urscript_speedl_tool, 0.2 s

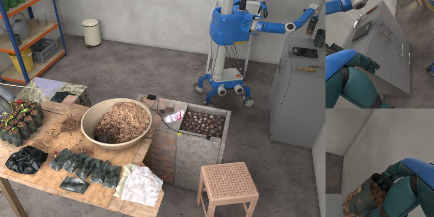R 1502 1169 2765, 0 100 0, 80 0 60, 60, tips 15 11 124, 21 87 125, 4 85 125. L 1094 1202 3100, 0 100 0, -36 0 93, 96, tips 15 12 123, 21 -106 124, 4 -106 125. Base. Camera 2137, 0 63 77, 100 0 0

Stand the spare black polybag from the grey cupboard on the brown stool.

speedl(in_tool([-0.006, -0.164, -0.031, 0.00, -0.01, 0.44]), a=5) # right
rq_move(133) # right
set_thumb([0.000, 0.000, 0.000]) # right
set_index([0.000, 0.000, 0.000]) # right
set_middle([0.000, 0.000, 0.000]) # right
speedl(in_tool([0.000, 0.000, 0.000, 0.00, 0.00, 0.00]), a=5) # left
rq_move(0) # left
set_thumb([0.000, 0.000, 0.000]) # left
set_index([0.000, 0.000, 0.000]) # left
set_middle([0.000, 0.000, 0.000]) # left
set_base([0.000, 0.000, 0.00])
